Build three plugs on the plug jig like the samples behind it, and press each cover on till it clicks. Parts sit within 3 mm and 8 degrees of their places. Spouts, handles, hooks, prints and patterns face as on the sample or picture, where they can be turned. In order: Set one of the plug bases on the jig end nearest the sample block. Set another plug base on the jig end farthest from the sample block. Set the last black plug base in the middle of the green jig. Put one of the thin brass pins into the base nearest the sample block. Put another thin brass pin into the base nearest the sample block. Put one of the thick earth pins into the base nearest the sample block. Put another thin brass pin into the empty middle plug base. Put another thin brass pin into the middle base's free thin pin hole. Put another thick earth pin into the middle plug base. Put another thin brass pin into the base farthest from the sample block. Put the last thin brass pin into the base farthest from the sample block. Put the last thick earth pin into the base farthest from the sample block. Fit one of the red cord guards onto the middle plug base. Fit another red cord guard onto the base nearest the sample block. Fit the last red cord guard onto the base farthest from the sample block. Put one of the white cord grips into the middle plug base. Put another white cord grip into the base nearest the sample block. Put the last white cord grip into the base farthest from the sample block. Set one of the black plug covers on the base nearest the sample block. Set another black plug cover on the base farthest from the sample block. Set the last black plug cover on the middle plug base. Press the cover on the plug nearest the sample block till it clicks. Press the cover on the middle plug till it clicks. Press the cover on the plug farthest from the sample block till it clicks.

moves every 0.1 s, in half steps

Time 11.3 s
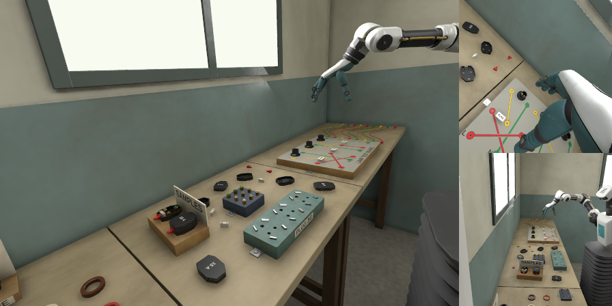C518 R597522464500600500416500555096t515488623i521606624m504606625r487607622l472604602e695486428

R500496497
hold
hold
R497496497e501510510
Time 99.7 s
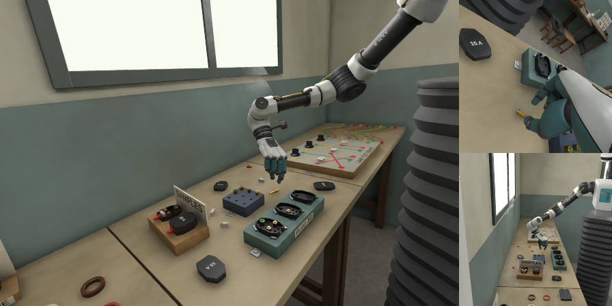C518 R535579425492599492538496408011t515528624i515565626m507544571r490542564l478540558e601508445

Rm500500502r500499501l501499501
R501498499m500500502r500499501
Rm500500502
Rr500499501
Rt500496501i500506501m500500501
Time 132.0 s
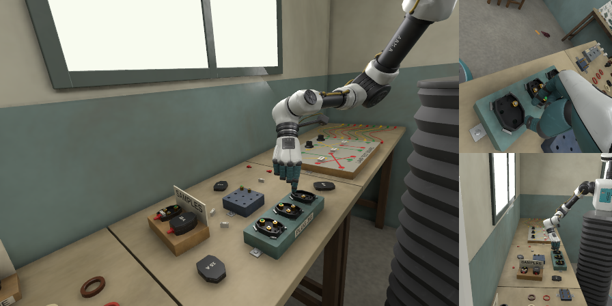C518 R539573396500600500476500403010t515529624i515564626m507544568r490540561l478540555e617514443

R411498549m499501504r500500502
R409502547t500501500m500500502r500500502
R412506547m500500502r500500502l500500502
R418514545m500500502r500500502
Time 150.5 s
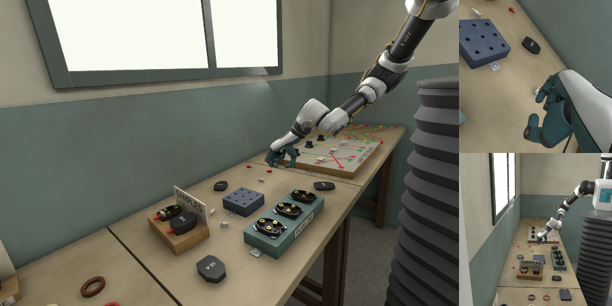C518 R542577436500600499409500541010t517528605i518564606m506543573r490540565l479539559e638505451

R495510547501568499500t500498501i499504502m500500502r500500501l500500501
R495510547501566499500
R494510548501566499500
R494510548501566499500
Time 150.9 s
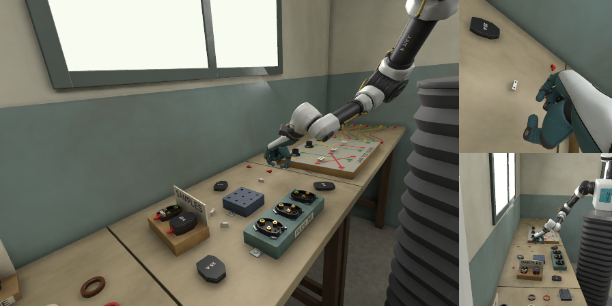C518 R541580446500600499437500578014t517526606i517567608m506543574r490540566l478539559e635512445

R495512547501566499500
R495512547501566501500
R495512547501566501500
R495512547501566499500
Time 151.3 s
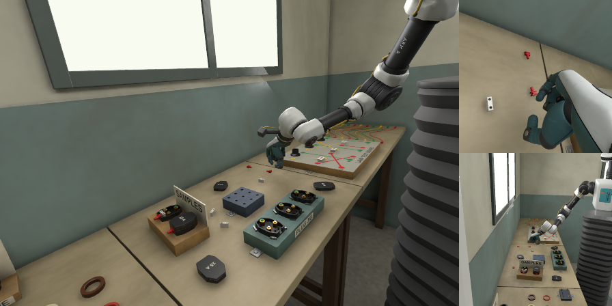C518 R540583456499600500479500598014t517526606i517567608m506543574r490540566l478539559e626518440

R495514547501568499500
R495516547501566499500
R495516544500560500500
R497516534500548500500
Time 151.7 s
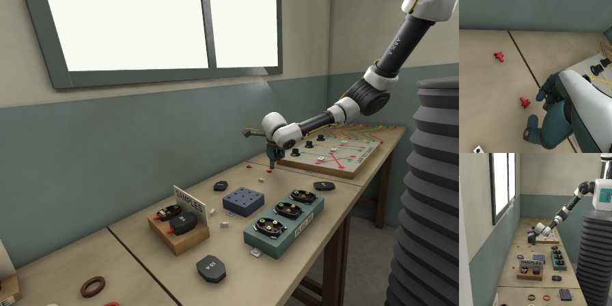C518 R539587466500600500523501597014t517526606i517567608m506543574r490540566l478539559e614520435

R498514524501536499500
R500508511501520499500
R500500503
hold
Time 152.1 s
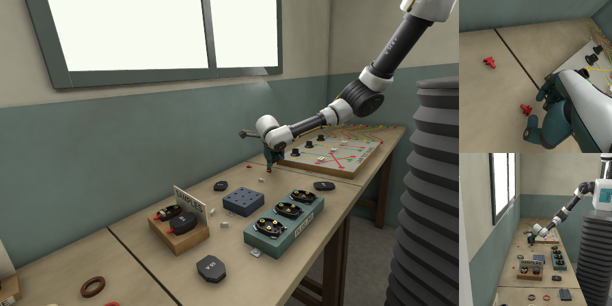C518 R539589468500600500536500593014t517526606i517567608m506543574r490540566l478539559e608520433

hold
hold
R499506499500516500500
R499514499500528500500
R497518497500524500500
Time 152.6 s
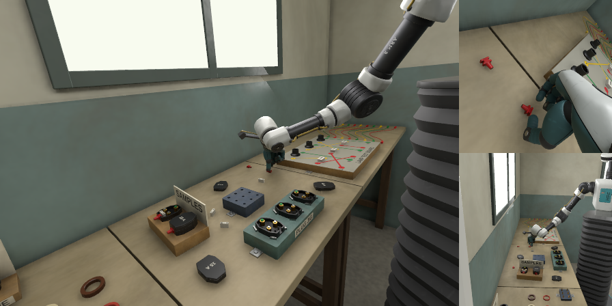C518 R539590468500600500544500590014t517526606i517567608m506543574r490540566l478539559e605521431

R500516497500512500500
R500512497
R501508499
R501502499
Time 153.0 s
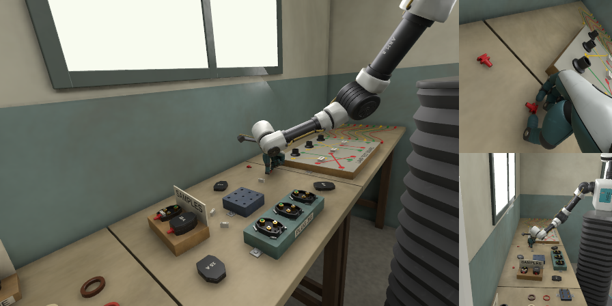C518 R539594468500600500549500587014t517526606i517567608m506543574r490540566l478539559e602522428

hold
hold
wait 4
R501494499t501505500i501495500
hold
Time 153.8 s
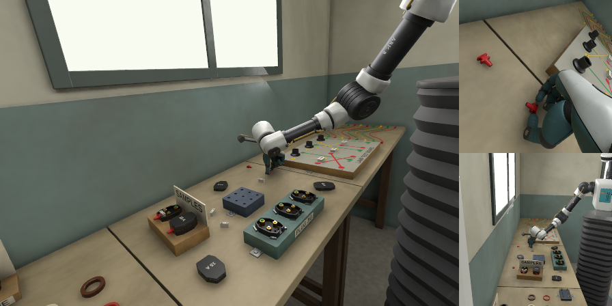C518 R539593468500600500549500587010t517528606i518565608m506543574r490540566l478539559e602522428

R501496499t500504500i500495500
Rt500502500i500495500
Ri501495500
Rt500502500i501495500
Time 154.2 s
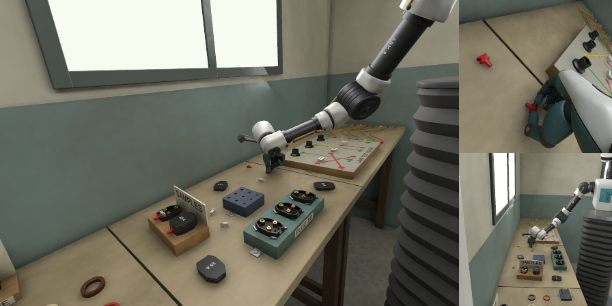C518 R539594468500600500549500587005t518531606i518559608m506543574r490540566l478539559e602522428

Rt500499500i500499499
Rt500502499i500497498m500501499r500500499l500500499
Rt501506497i501494496m500500497r500500497l501500497
Rt501508496i502492496m500500497
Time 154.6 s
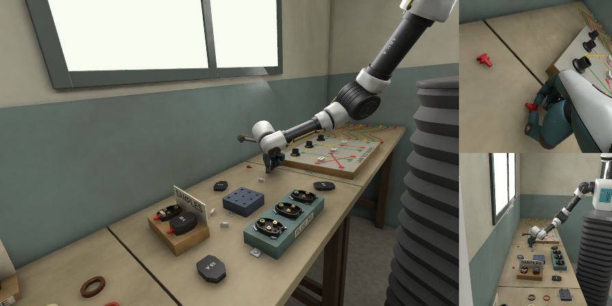C518 R539593468500600500549500587004t518532606i518559608m506543572r490540564l479539558e602522428

R501488496500498500500m500500497r500500497l501501497
R500474489500492500500t500508496i501490495m500500497r500500497
R500464472500476500500i501490495m500500497r500500497l500500498
R500468449500456500500m500500497r500500497l500500498
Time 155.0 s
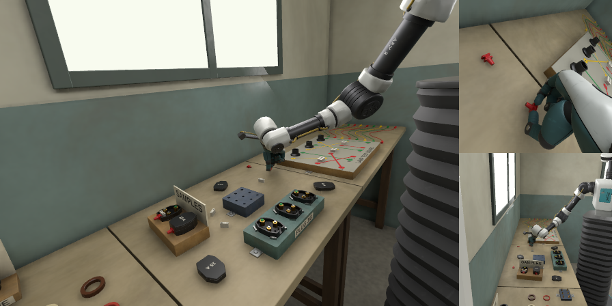C518 R538589465500600500539500592004t518533607i518559609m506543568r490540560l479540555e606521430

R502474431500442500500
R501478424500436500500m500500497r500501497l500501498
R499478425500434500500
R499480425500434500500m500500497l500501498
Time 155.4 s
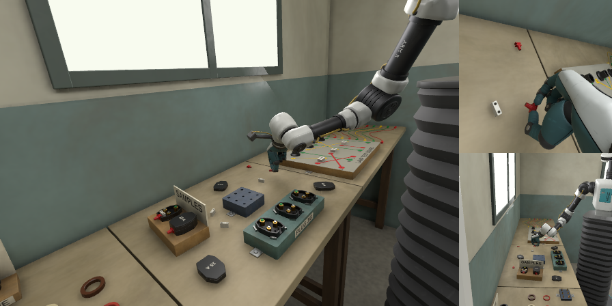C518 R539585450500600500495500600004t518533607i519559609m506543565r490541557l478541552e619524429

R498482424500434500500m500501498r499501499
R498484424500436500500
R498484424499436501500
R499484425499436501500m500501499r500501499
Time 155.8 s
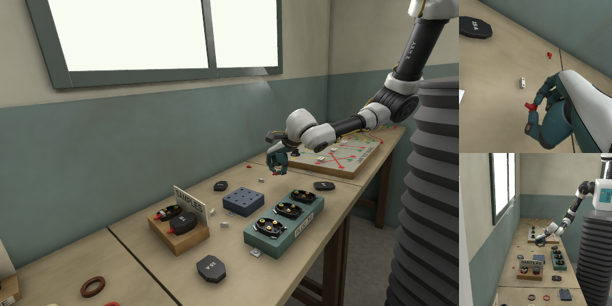C518 R538582435500600500451500587004t518533607i519559609m506544563r490542557l478541551e629526426

R499486425500434500500
R498486424500434500500
R496486425500434500500
R499488425499434501500
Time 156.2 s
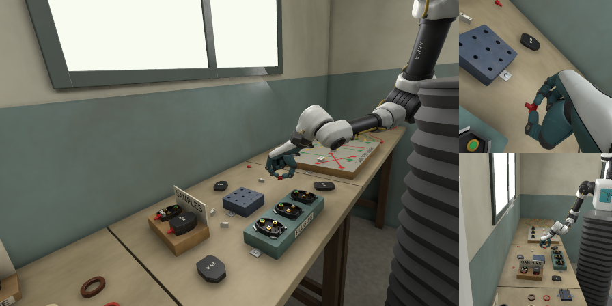C518 R538579420500600501417500556004t518533607i519559609m506545563r490542556l478541551e637527422

R499488425499434501500
R499488422500434500500
R498488424500434500500
R498490424499434499500
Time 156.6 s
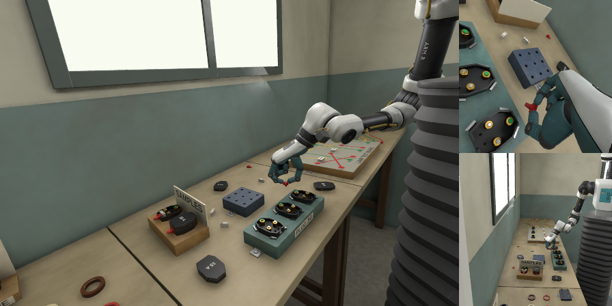C518 R538577405500600501401500514004t518533607i519559609m506545563r490542556l478541551e641528418

R496490425499434499500
R498492424500434500500
R498492424500434500500
R498496424499434499500
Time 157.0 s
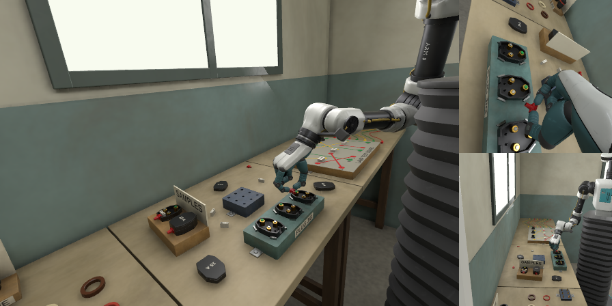C518 R538576390500600501405500468004t518533607i519559609m506545563r490542556l478541551e639530414

R496496425499434499500
R499502428499436499500
R500508438500446500500
R499518453500462500500
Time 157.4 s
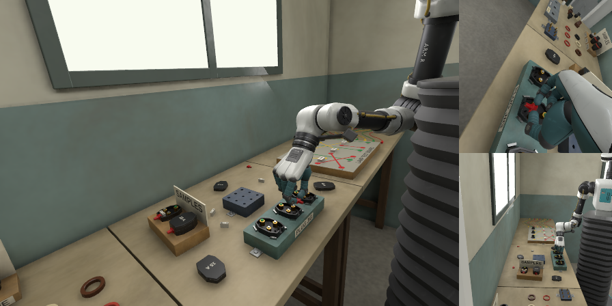C518 R538577376499600500426500433004t518533607i519559609m506545563r490542556l478541551e633532408

R499520473499478499500
R500510489499490499500
hold
hold
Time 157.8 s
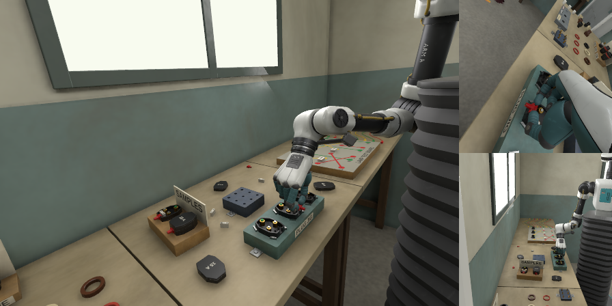C518 R538579374500600500430500428004t518533607i519559609m506545563r490542556l478541551e631533406

hold
hold
hold
R499500499
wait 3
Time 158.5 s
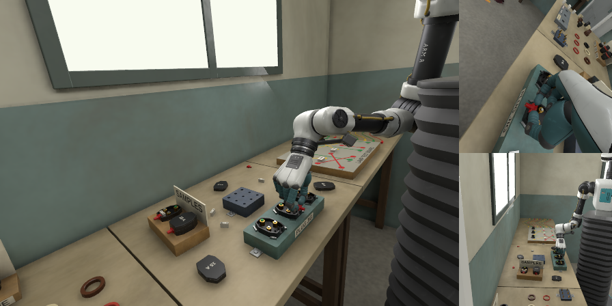C518 R538580374500600500430500428004t518533607i519559609m506545563r490542556l478541551e631533406

R501500499
R503504497
R503506497
R500508497
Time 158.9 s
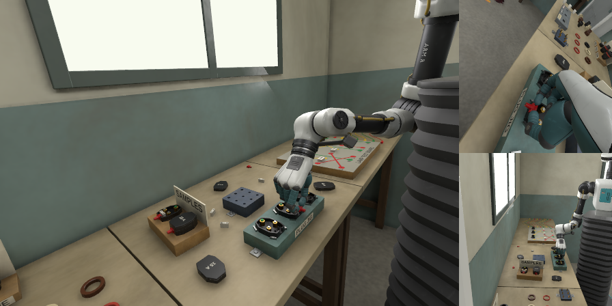C518 R538581374500600500430500428004t518533607i519559609m506545563r490542556l478541551e631533406

R499506499
R499504499
hold
hold
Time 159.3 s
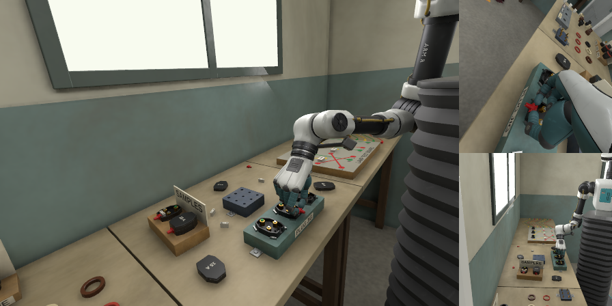C518 R538582374500600500430500428004t518533607i519559609m506545563r490542556l478541551e631533406

hold
R500500497t500504498i500495498
Rt500500499i500499500
Rt500498500i500502500
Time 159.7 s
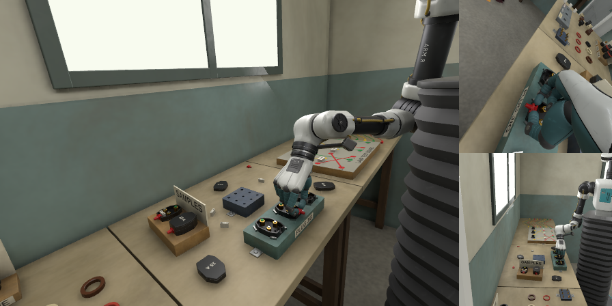C518 R538582374500600500430500428005t518532606i518559609m506545563r490542556l478541551e631533406

R500494500t500495502i500504500
R499480510500506500500t499490501i499512499m500499503r500499502l500499502
R496468527501512499500t499494500i499509499m500499506r500497503l500499504
R490470561501524499500m500500506r500499506l500499503
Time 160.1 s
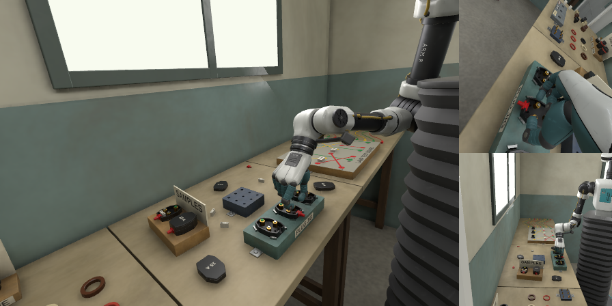C518 R537578378500600500426500432018t517524607i518569608m506544567r490540559l478540554e631532409

R484482592500536500500t500500499m500500506r500500504l501499505
R482494613500544500500m500499505r500500503
R481498614500546500500m500499504r500500502l501499504
R482500613501546501500r500500502l500500502
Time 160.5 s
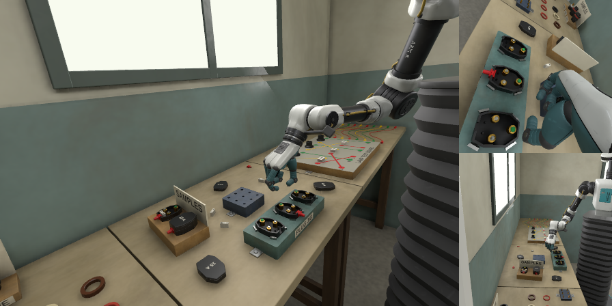C518 R533577401501600499410500457017t517524606i517570608m506543573r490540563l479539559e631524430

R479502613501548501500r500500502
R481504612501548501500m500500501r500500502
R479506613500546500500
R481508612500546500500r500500501
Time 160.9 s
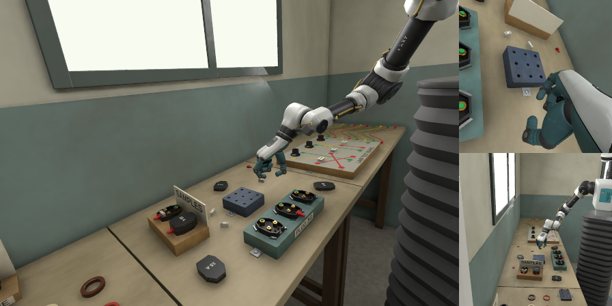C518 R529578424500600499401500488017t517524606i517570608m506543574r490540565l478539559e630513445

R481508614501546499500
R481508614503548500500
R479508613501546501500
R479510613501546501500
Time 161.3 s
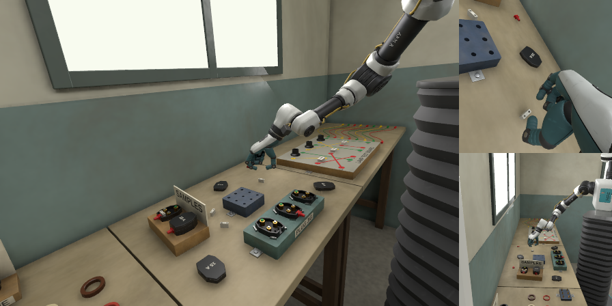C518 R525581448500600499402500521017t517524606i517570608m506543574r490540566l478539559e626506452

R479512613500546500500
R481514612501546499500
R481514612503546500500
R482516607503546500500
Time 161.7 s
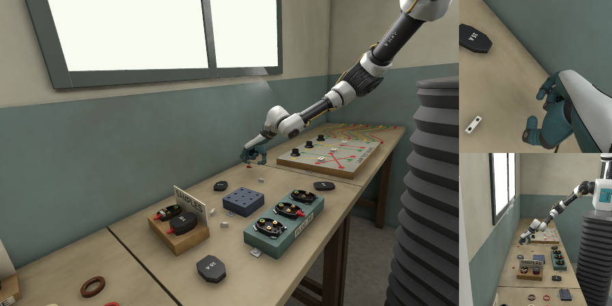C518 R521584471500600500414500551017t517524606i517570608m506543574r490540566l478539559e619506452

R484518600500542500500
R485520582500534500500
R490518558503524500500
R496512524503514500500
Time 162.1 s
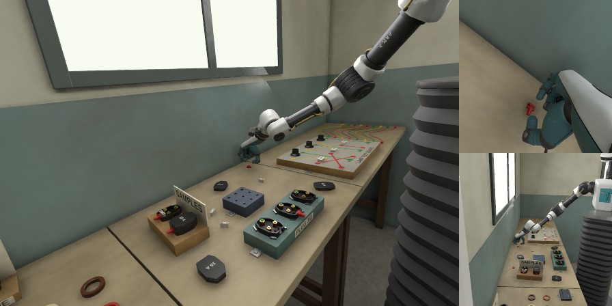C518 R518588487500600500427500568017t517524606i517570608m506543574r490540566l478539559e609510447

R500502506
hold
hold
hold
hold
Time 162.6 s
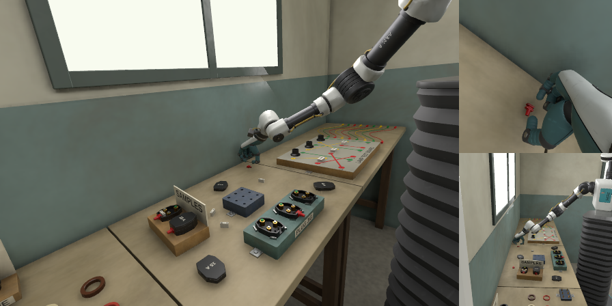C518 R518588487500600500428500569017t517524606i517570608m506543574r490540566l478539559e608510446

R501496496
hold
hold
hold
R499504499500496500500
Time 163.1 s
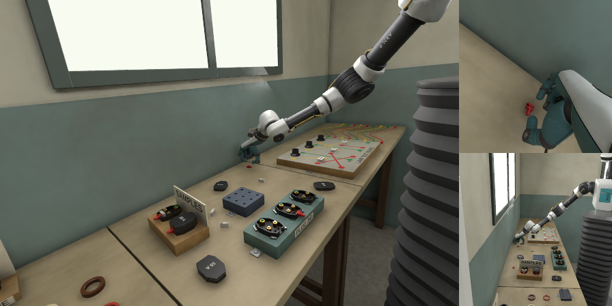C518 R518588487500600500427500569017t517524606i517570608m506543574r490540566l478539559e608510446

R500514500
R500520500500496500500
R499516499
R500512497
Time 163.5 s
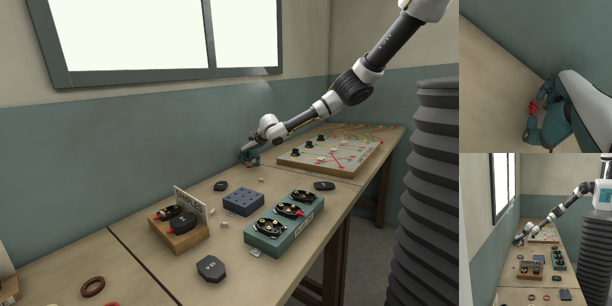C518 R518592487500600500426500567017t517524606i517570608m506543574r490540566l478539559e606512443

R500508497
hold
hold
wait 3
R501494499
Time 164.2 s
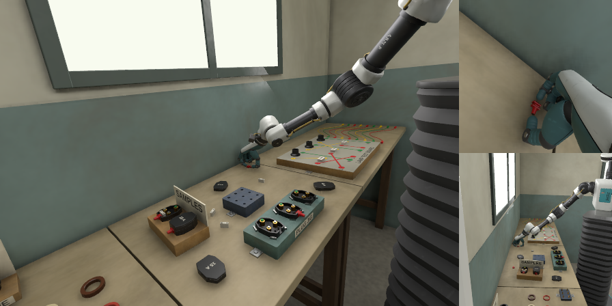C518 R518594487500600500426500567017t517524606i517570608m506543574r490540566l478539559e605513442

hold
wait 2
Rt500505500i500495500
hold
Ri500495500
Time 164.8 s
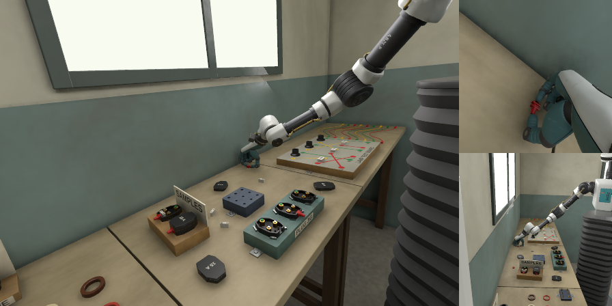C518 R518593487500600500426500567012t517527606i517566608m506543574r490540566l478539559e605513442

Rt500502500i501495500
Ri501495500
Rt500502500i501495500
Rt500503500i500497500
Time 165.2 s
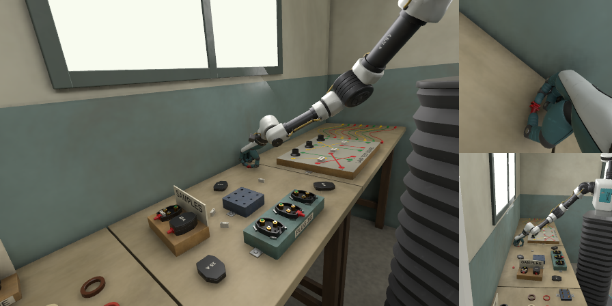C518 R518593487500600500426500567008t517529607i518561608m506543574r490540566l478539559e605513442

Rt500501499i500498499
Rt500503497i500496497m500500497r500500497l501500498
Rt501504497
R501486496t500505498i501494498m500500497r500500497l501500497
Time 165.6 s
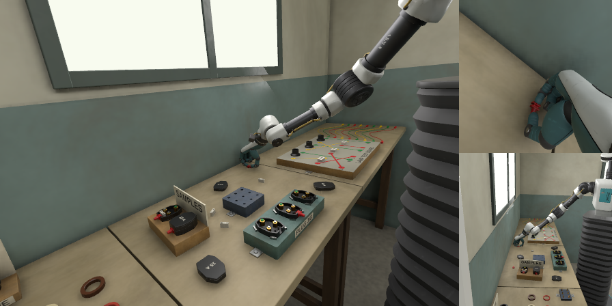C518 R518593487500600500426500567007t518530606i518562608m506543572r490540564l479539558e605513442

R504468493m500500497r500500497
R514450480500496500500i501493497m500500497l501500498
R529440458500492500500m500500497r500500497l500500498
R542440437500490500500
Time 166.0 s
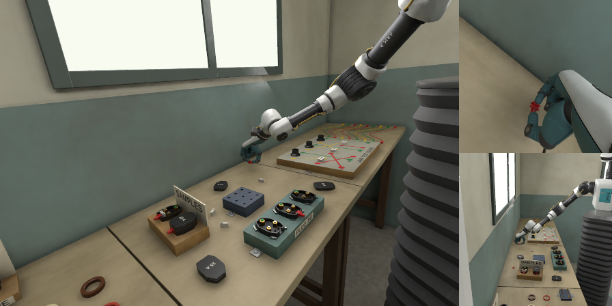C518 R520586484500600500424500565007t518530607i518561609m506543568r490540560l479540555e613507450

R549444424500488500500m500500497r500501497l500500498
R544458425499488499500
R537478435499488499500m500500497r500501498l500501498
R524492456
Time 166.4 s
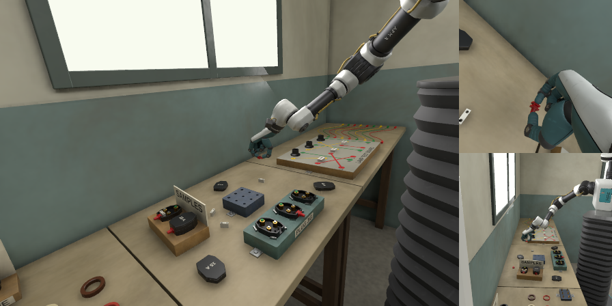C518 R529577470500600501419499559007t518530607i518561609m506543565r490541558l479540553e623495460

R513498479
Rm500501499r499501499l500501499
R500498497499498499500
hold
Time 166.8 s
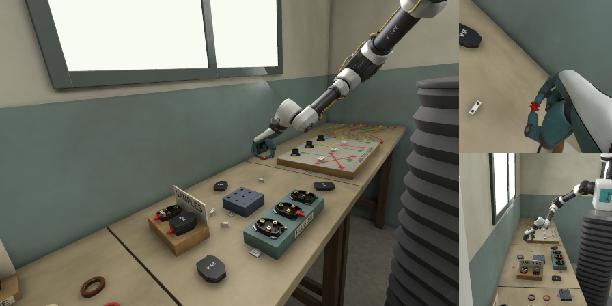C518 R531578467500600500418500558008t518530607i518561609m506544563r490542556l478541551e624494461

Rm500501499r500502499
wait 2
R499498499
hold
R499498499
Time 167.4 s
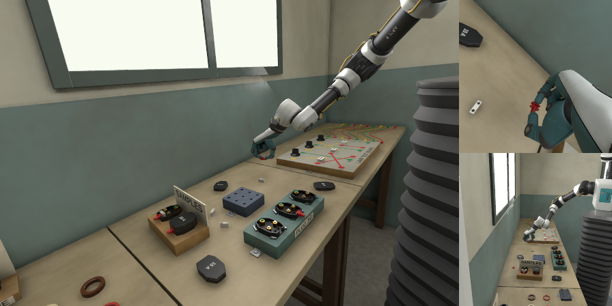C518 R531578467500600500418500557008t518530607i518561609m506545562r490543556l478541551e624494461

hold
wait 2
B503503497
B510508492
B518515485
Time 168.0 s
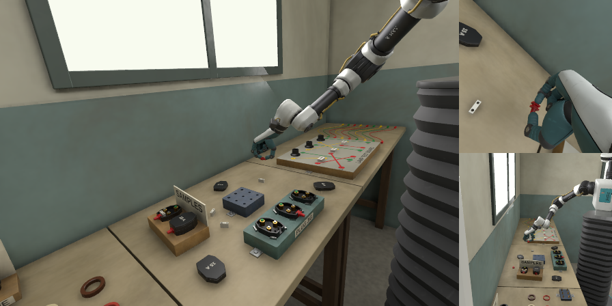C518 R531578467500600499419500558008t518530607i518561609m506545562r490543556l478541551e624494459

B525521478
B531526473
B538531467
B544535463
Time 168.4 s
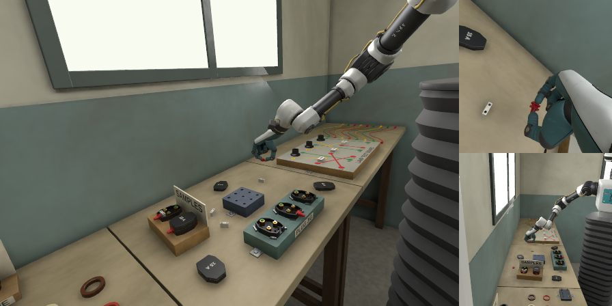C518 R531578461500600500423500564008t518530607i518561609m506545562r490543556l478541551e623495447

B549539458
B552541456
B555543453
B557545452
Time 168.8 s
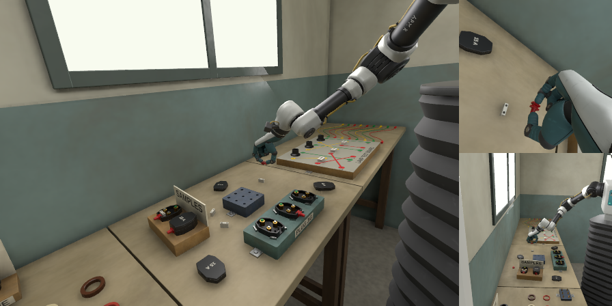C518 R530578453500600500432500573008t518530607i518561609m506545562r490543556l478541551e620494427

B558546450
B558546450
B557545451
B555544453
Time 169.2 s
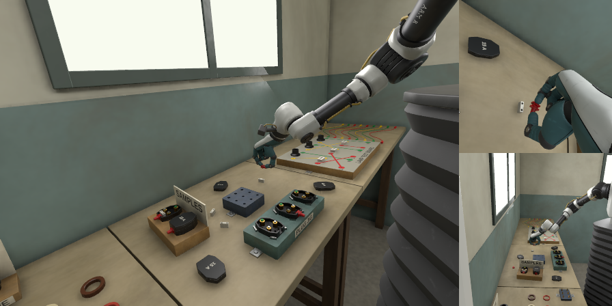C518 R528578443500600500443500582008t518530607i518561609m506545562r490543556l478541551e613494405

B552541456
B548538459
B543534463
R500498500 B537530468
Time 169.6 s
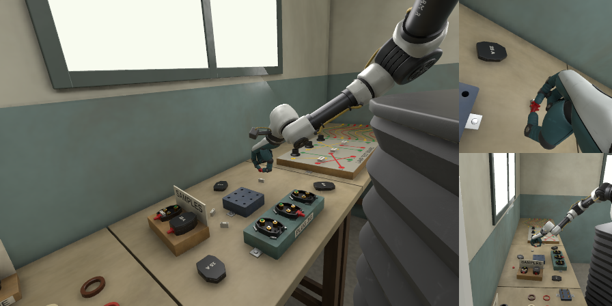C518 R524578435500600500453501588008t518530607i518561609m506545562r490543556l478541551e605494387

B531525473
B524520479
B517514485
B510508492
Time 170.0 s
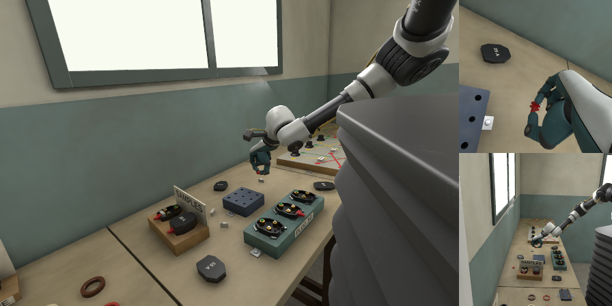C518 R522578431501600500458501591008t518530607i518561609m506545562r490543556l478541551e600494378

hold
hold
hold
hold
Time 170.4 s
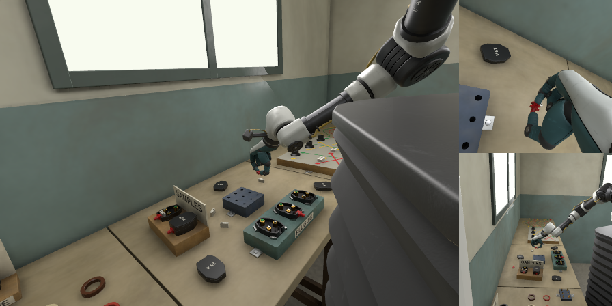C518 R523578431500600499459501591008t518530607i518561609m506545562r490543556l478541551e599494377

hold
hold
hold
Rt498504497
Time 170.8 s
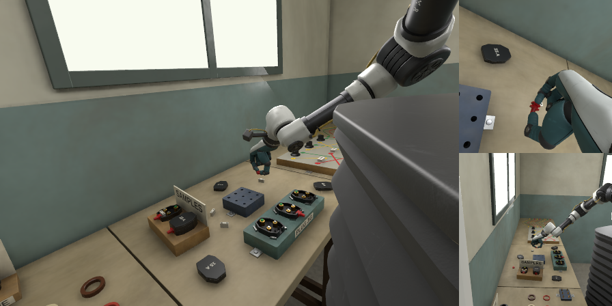C518 R522578431500600500459500591008t518530607i518561609m506545562r490543556l478541551e599494377

hold
hold
R500488480500498500500
R499482456500494500500
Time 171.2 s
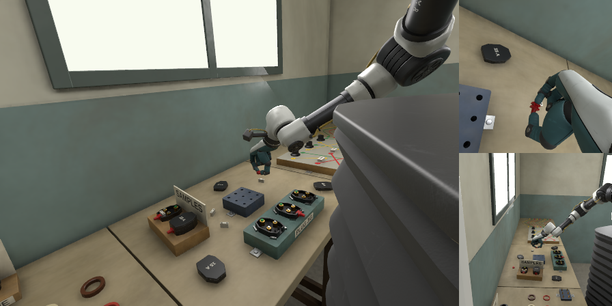C518 R522577430500600500459500591008t516530607i518562609m506545562r490543556l478541551e600493378

R499482428500490500500
R501486407500486500500
R502488394500484500500
R502492391500484500500
